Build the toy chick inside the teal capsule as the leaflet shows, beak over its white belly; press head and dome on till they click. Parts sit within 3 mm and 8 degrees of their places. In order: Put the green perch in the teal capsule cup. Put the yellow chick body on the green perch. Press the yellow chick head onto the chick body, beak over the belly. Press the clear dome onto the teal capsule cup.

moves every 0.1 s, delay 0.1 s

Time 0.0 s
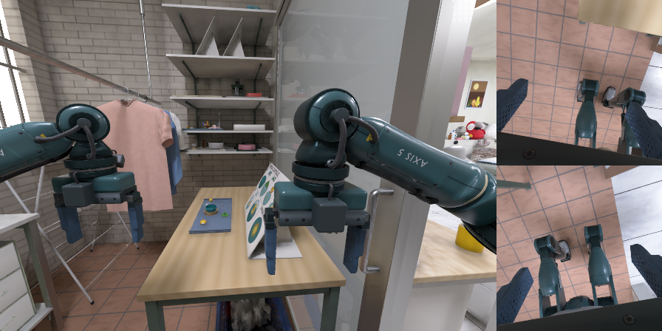C511 R520553304501600500600499503110e587532299 L428554323500600500600500501110e380532276

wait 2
B500502498
B500504497
B500506495
B500508494
B500510492
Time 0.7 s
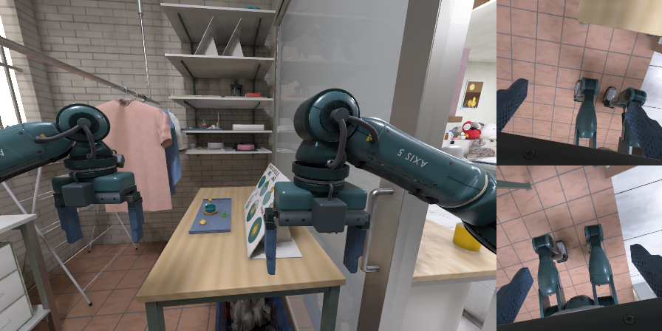C511 R520553304500600500600500503110e587532299 L428554323500600500600500501110e380532276

B500511491
B500513490
B500515488
B500516486
B500518485
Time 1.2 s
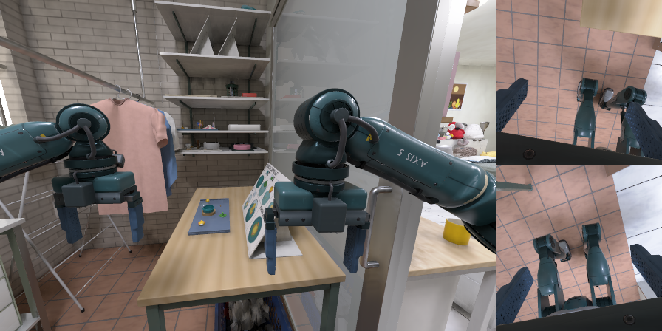C511 R520553304501600500600499503110e588532300 L428554323500600500600500501110e381532275

B501520484
B501522483
B500523481
B500524480
B500526479
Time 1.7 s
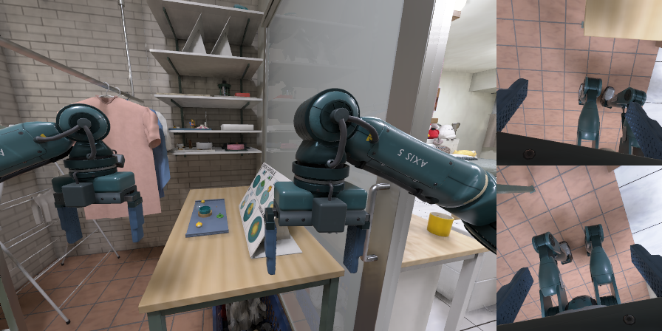C511 R520553304500600500600500503110e587532300 L428554323500600500600500501110e380532276

B501528478
B501529476
B501530475
B500531474
B500532474
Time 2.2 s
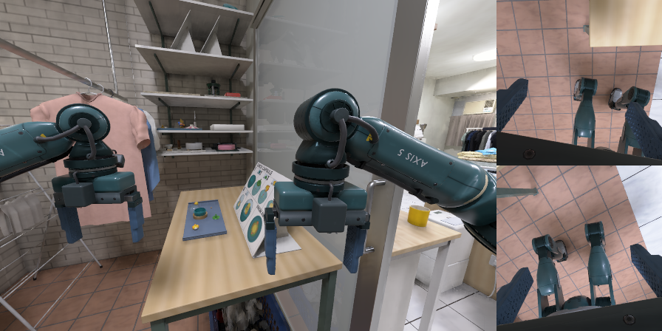C511 R520553304500600500600500503110e587532299 L428554323500600500600500501110e380532276

B501533473
B501535472
B501536471
B501536470
B501537470
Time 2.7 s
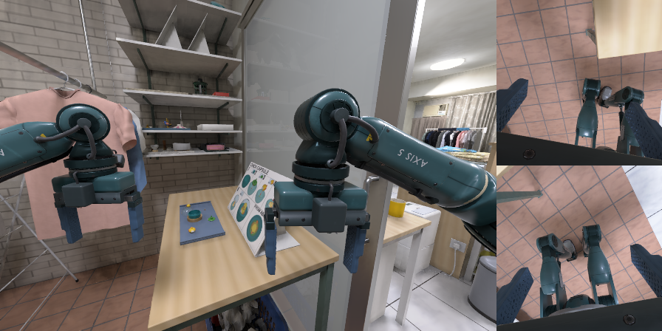C511 R520553304501600500600499503110e589532301 L428554323500600500600500501110e381532275

B501538470
B501538469
B501538468
B501539468
B501540468
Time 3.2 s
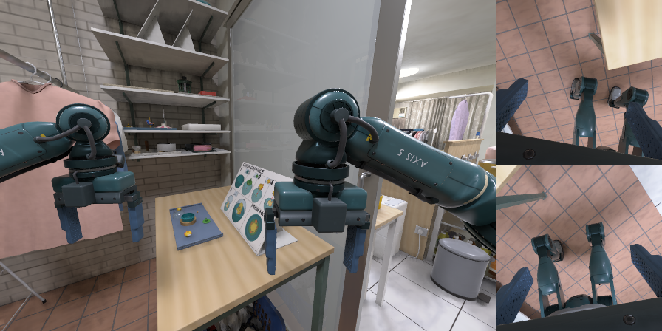C511 R520553304500600500600500503110e588532301 L428554323500600500600500501110e381532274

B501540468
B501540468
B501540467
B501539467
B502539468
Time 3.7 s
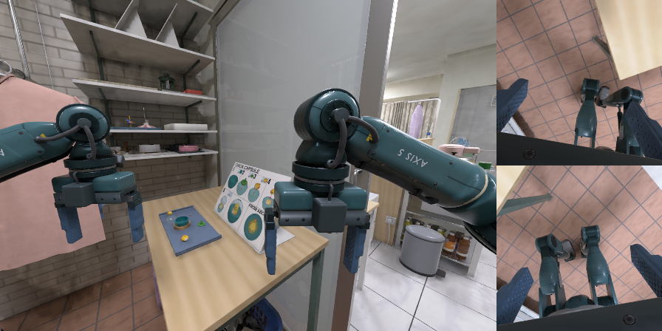C511 R520553304501600500600499503110e589532301 L428554323500600500600500501110e381532274

B502540468
B501540468
B501539468
B501538469
B501537469
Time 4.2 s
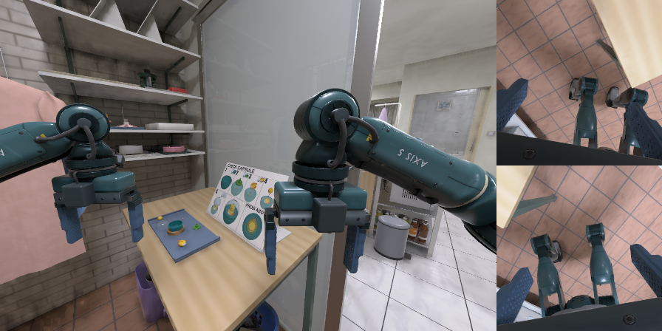C511 R520553304501600500600499503110e589532301 L428554323500600500600500501110e381532275

B501537470
B501536470
B501536471
B500535472
B500534473
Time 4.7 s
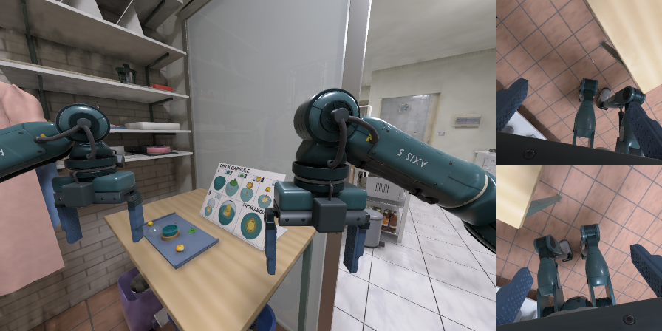C511 R520553304501600500600499503110e587532299 L428554323500600500600500501110e380532276

B501532473
B501531474
B501530475
B501529476
B500528477
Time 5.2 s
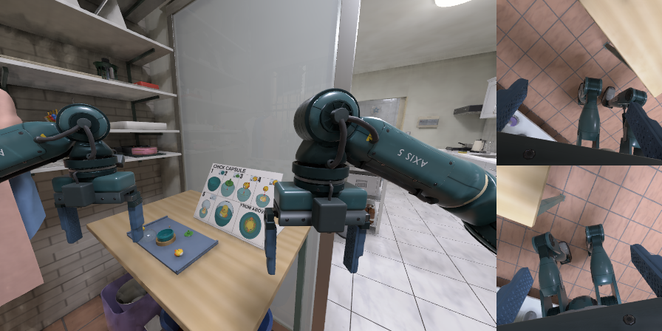C511 R520553304501600500600499503110e588532300 L428554323500600500600500501110e380532276

B500527479
B500525480
B501523481
B501522482
B500521483
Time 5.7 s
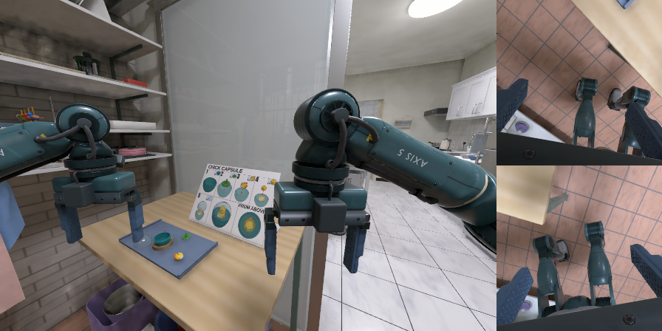C511 R520553304501600500600499503110e587532299 L428554323500600500600500501110e380532276

B500519485
B500517486
B500515488
B500513489
B500511491
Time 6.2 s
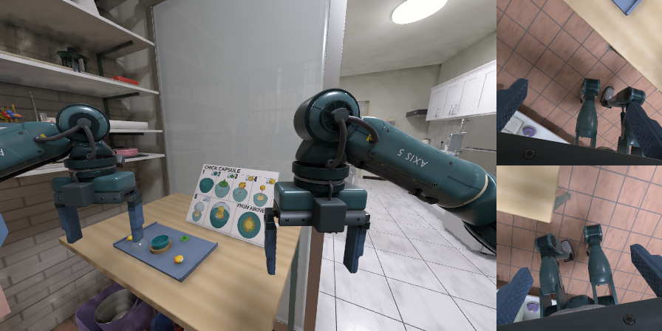C511 R520553304501600500600499503110e588532300 L428554323500600500600500501110e381532275

B500510492
B500508493
B500506495
B500504497
B500503498
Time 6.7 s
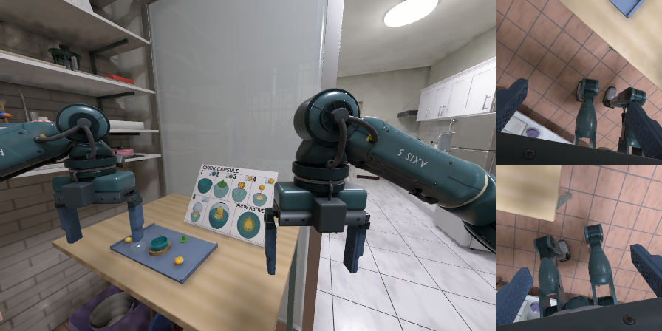C511 R520553304501600500600499503110e588532300 L428554323500600500600500501110e380532276

B500502498
B501505496
B503511491
B505518485
B506523481
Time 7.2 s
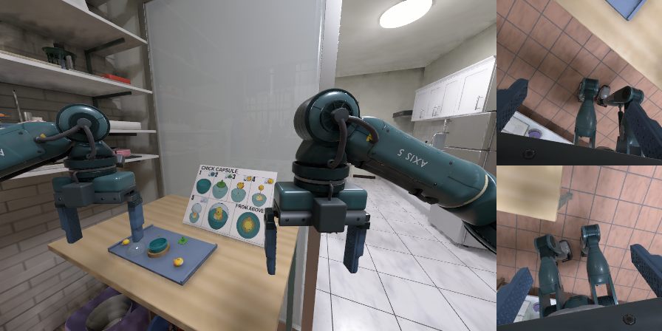C511 R520553304500600500600500503110e587532299 L428554323500600500600500501110e380532276

B507528477
B508531474
B508533472
B509533472
B509533472
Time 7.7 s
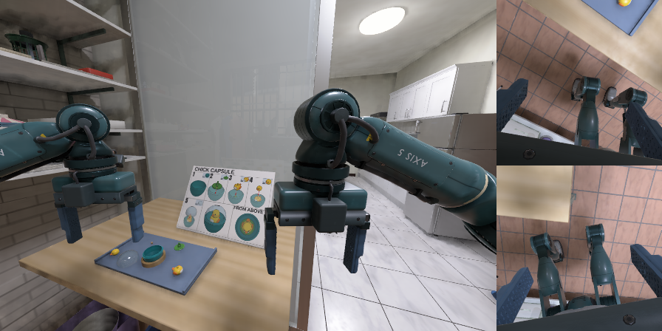C511 R520553304501600500600499503110e587532300 L428554323500600500600500501110e380532276

B508531474
B507527477
B506523481
B504518485
B503512489
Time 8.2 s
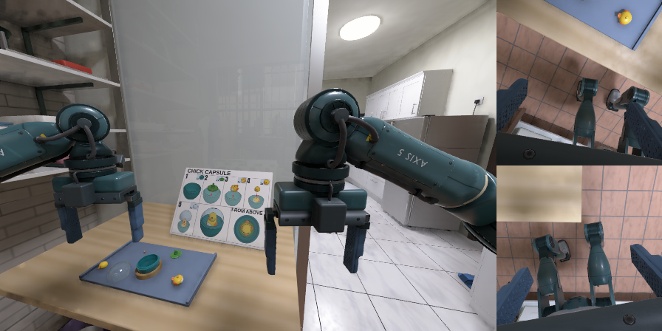C511 R520553304501600500600499503110e588532299 L428554323500600500600500501110e380532276

B502506495
hold
hold
hold
hold
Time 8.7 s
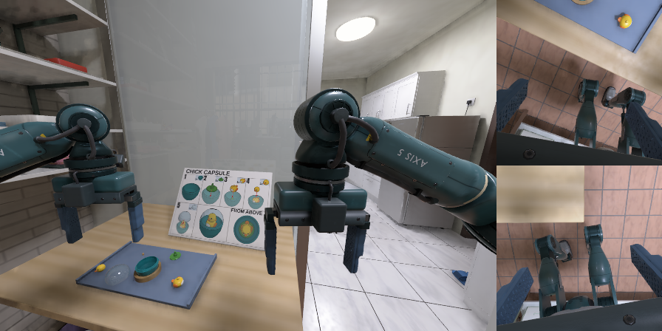C511 R520553304501600500600499503110e587532299 L428554323500600500600500501110e380532276

hold
L501505508500497500460e502497501
L502510517500494500460e505493503
L503516528500489500460e509491507
L504521536501485499460e513495513
L504524541501481500460e516501518
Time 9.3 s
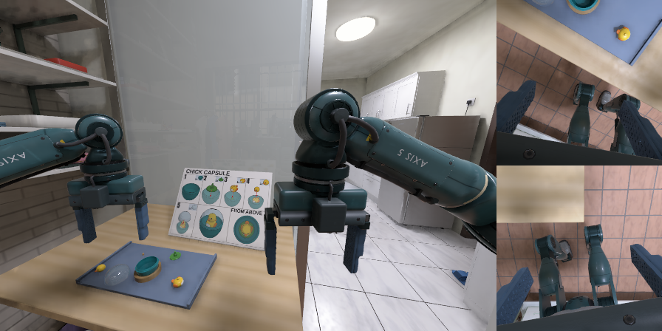C511 R520553304501600500600499503110e587532299 L429558330500600500599500511089e382529278

L504526542500478500460e520504523
L504526543500476500460
L504526543501475500460
L504526543501475500462
L504526543500475500500
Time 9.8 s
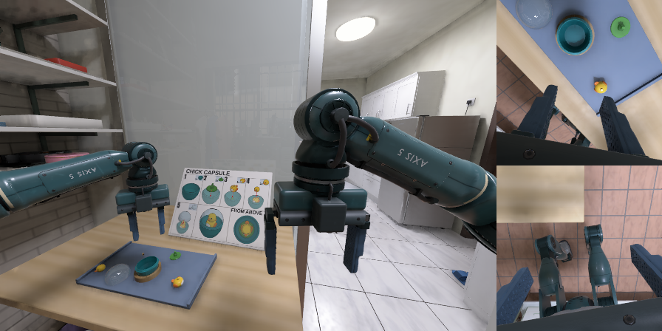C511 R520553304501600500600499503110e587531299 L432572353500600500586500550044e394531290

L504527542500476500500
L504528539501478500500
L503530529501482500500
L502531518501486500500
L501527509501490500500
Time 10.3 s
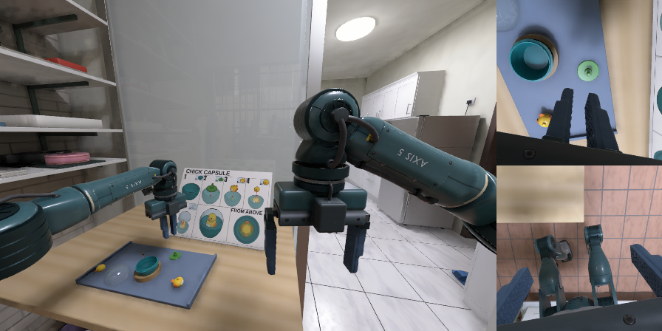C511 R520553304501600500600499503110e587532299 L434588375500600499556500583015e414541303

L501520503501494500500
L500510501500497500500
hold
hold
hold
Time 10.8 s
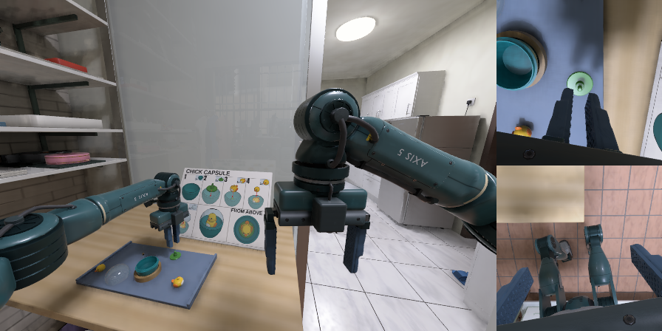C511 R520553304501600500600499503110e587532299 L434595376500600500549500587015e415543304

L501506500
L502512500501500501500
L502516500
L501515500500500500500
L500513500
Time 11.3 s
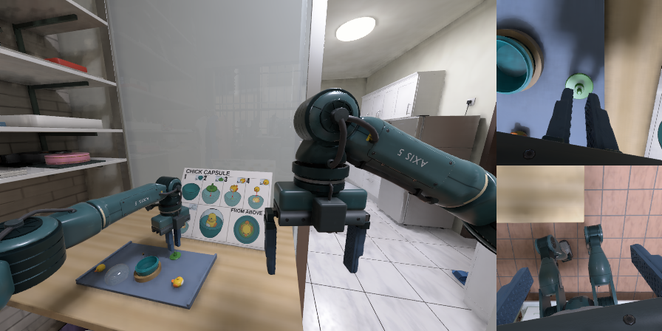C511 R520553304501600500600499503110e587532299 L435601376500600500549500587015e414546304

L500509501
L500504500
hold
hold
hold
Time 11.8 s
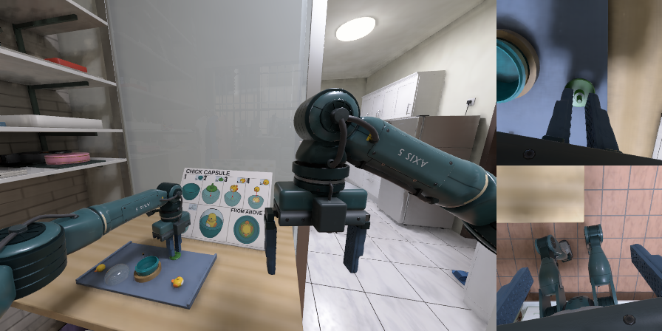C511 R520553304501600500600499503110e587532299 L435604376500600500549500587015e414547304

L500500500500500500485
hold
hold
hold
hold
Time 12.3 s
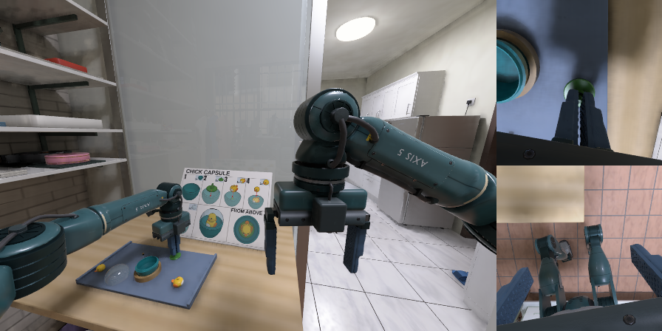C511 R520553304501600500600499503110e587532299 L435604376500600500549500587005e414547304

hold
L500491500
L499482499500498500500
L497476496500489500500
L494476491500479500500
L490482487500472499500
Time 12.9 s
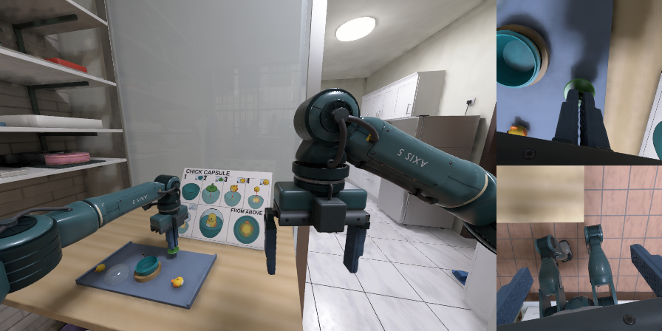C511 R520553304501600500600499503110e587532299 L434596375500600500538500592005e413544303

L487491484500469499500e476490487
L487497482499468500500
L487499482499468500500
L486500481500468500500
L485501481500470500500
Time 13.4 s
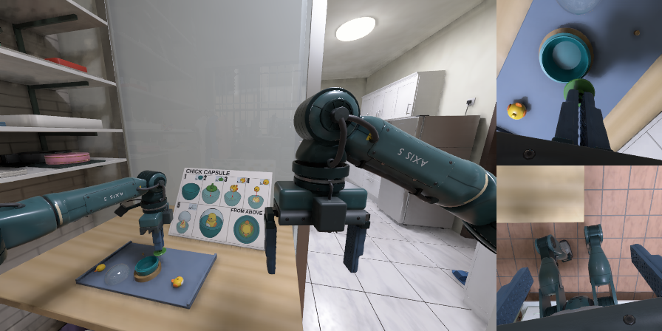C511 R520553304501600500600500503110e587531299 L426592365500600500474500597005e397539294

L488503484500479499500
L492505488499488499500
L496504494499494500500
hold
L499500500
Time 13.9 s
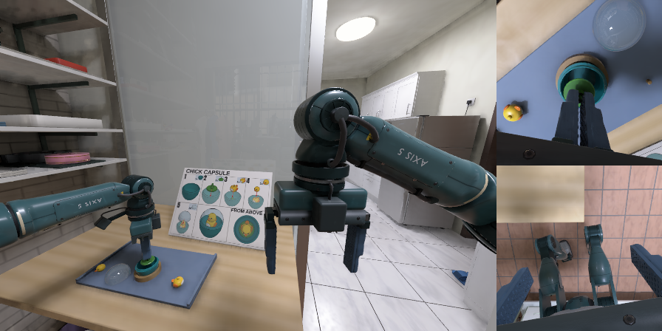C511 R520553304501600500600499503110e587531299 L422594359500600500453500588005e391539290

hold
hold
hold
L499506501
L498513502
L498517502
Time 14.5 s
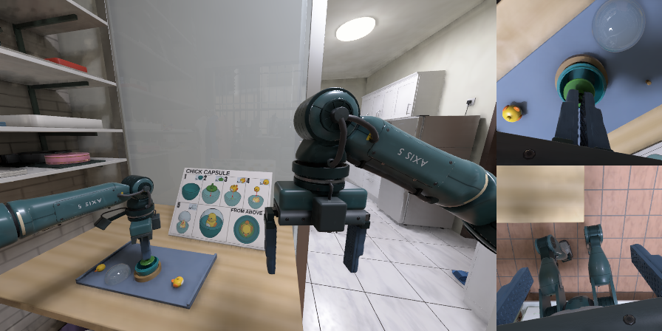C511 R520553304501600500600499503110e587531299 L421595360500600500453500588005e391540291

L499516501
L499513500
L500509500
L500504500
hold
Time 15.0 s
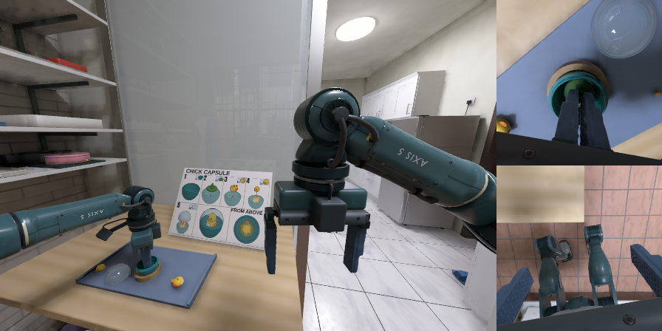C511 R520553304501600500600499503110e587531299 L421602360500600500453500588005e391543291

hold
L500500500500500500514
L500500500500500500510
hold
hold
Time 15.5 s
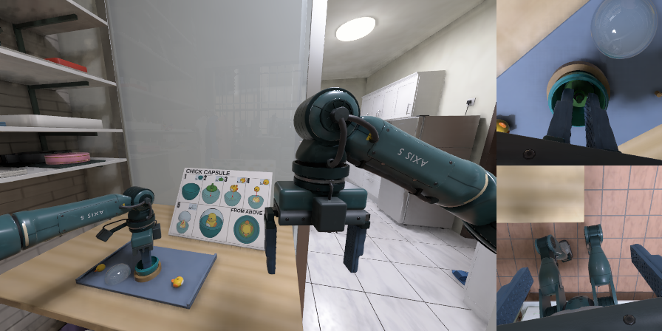C511 R520553304501600500600499503110e587531299 L421602360500600500453500588015e391543291

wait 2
L500490500
L503480499500498500500
L514478495500487500500
L525483491500475500500e504486500
L530490490500468500500
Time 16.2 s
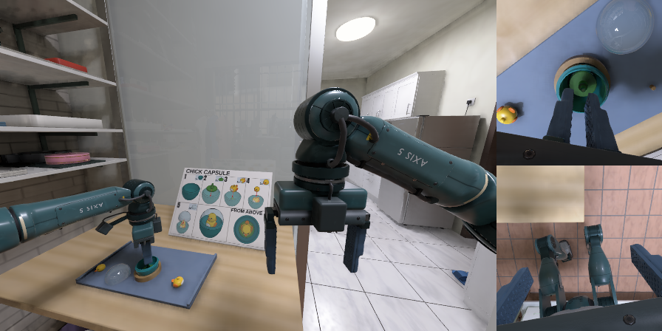C511 R520553304501600500600499503110e587531299 L424596359500600500445500584015e392540291

L530497489500465500500
L528500489500464500500
L527500490500465500500
L529502490500465500500
L529504490500468499500
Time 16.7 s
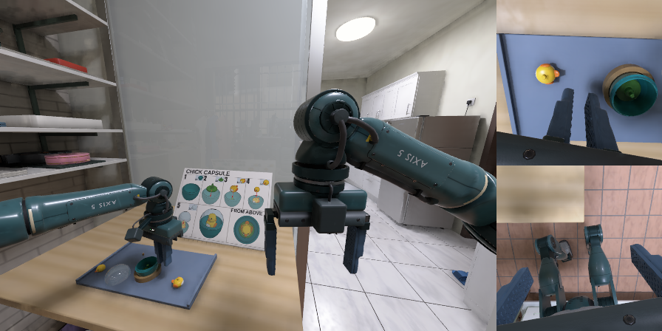C511 R520553304501600500600499503110e588532299 L441594352500600500404499527015e396536293

L520509493500477499500
L510513496500487500500
L504510499499494500500
hold
L500500500
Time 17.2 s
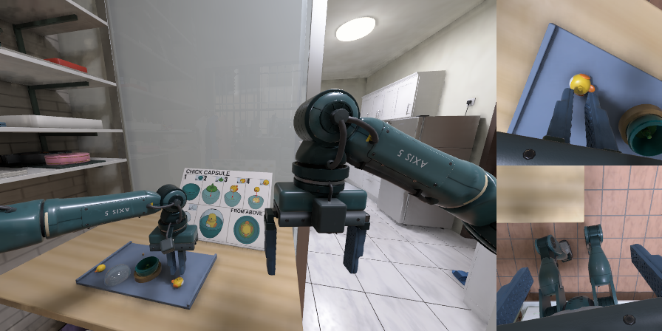C511 R520553304501600500600499503110e587532299 L449598350500600500400500497015e398536294

hold
L500501499
L499505498e499497498
L499510497e498500498
L500510498
L500508500
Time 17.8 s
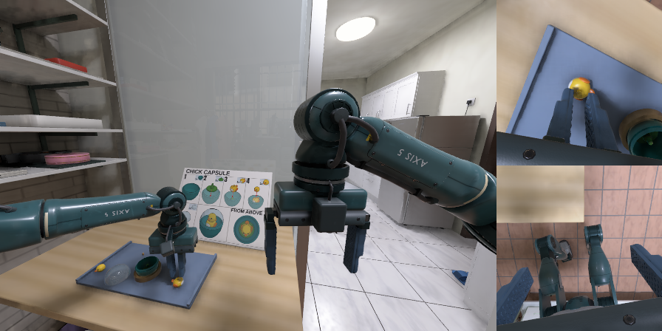C511 R520553304501600500600499503110e587531299 L448601349500600500400500497015e397536294

L500505500
hold
hold
hold
L500500500501500500485
hold
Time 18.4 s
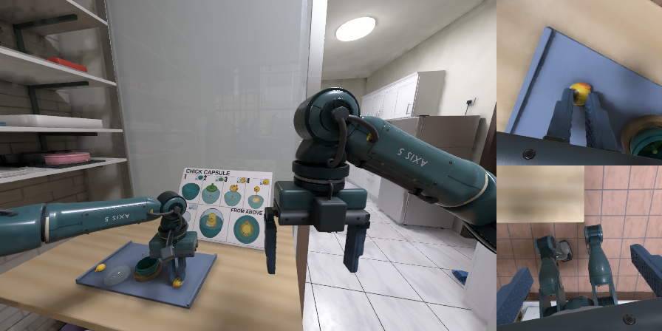C511 R520553304501600500600499503110e587531299 L448602349500600500400500497015e397537294

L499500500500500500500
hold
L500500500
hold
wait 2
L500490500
